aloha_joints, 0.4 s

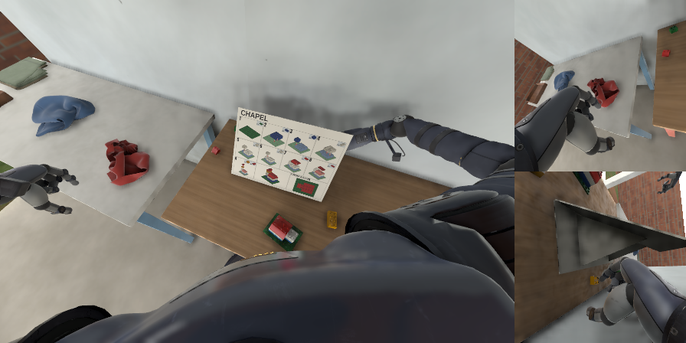R joints 8 77 -33 75 138 -55 -143, 455 -493 114, 54 3 -84, -6 100 0, 35, tips 15 12 124, 15 81 125, 6 43 74, -10 40 66, -21 39 60. L joints -7 58 26 137 58 -92 27, 398 369 318, 0 1 -100, -100 0 0, 40, tips 15 -9 124, 15 -84 126, 6 -43 74, -10 -40 66, -21 -39 59. Torso joints 812. Base. Head -17 60. Camera 114 -20 706, 48 -15 -87, -29 -96 0
[-0.124, 1.008, 0.455, 2.388, 1.016, -1.609, 0.470, 0.41, 0.015, -0.009, 0.124, 0.015, -0.084, 0.126, 0.006, -0.043, 0.074, -0.010, -0.040, 0.066, -0.021, -0.039, 0.059, 0.138, 1.337, -0.570, 1.313, 2.401, -0.964, -2.495, 0.36, 0.015, 0.012, 0.124, 0.015, 0.081, 0.125, 0.006, 0.043, 0.074, -0.010, 0.040, 0.066, -0.021, 0.039, 0.060, 0.812, 0.000, 0.000, 0.000, -0.299, 1.049]

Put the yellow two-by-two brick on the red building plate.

[-0.124, 1.008, 0.456, 2.387, 1.016, -1.609, 0.469, 0.41, 0.015, -0.009, 0.125, 0.015, -0.085, 0.126, 0.006, -0.043, 0.074, -0.010, -0.040, 0.065, -0.021, -0.039, 0.058, 0.275, 1.154, -0.586, 1.259, 2.250, -0.948, -2.506, 0.36, 0.015, 0.013, 0.124, 0.015, 0.081, 0.126, 0.006, 0.043, 0.075, -0.011, 0.041, 0.066, -0.021, 0.039, 0.060, 0.812, 0.000, 0.000, 0.001, -0.296, 1.048]
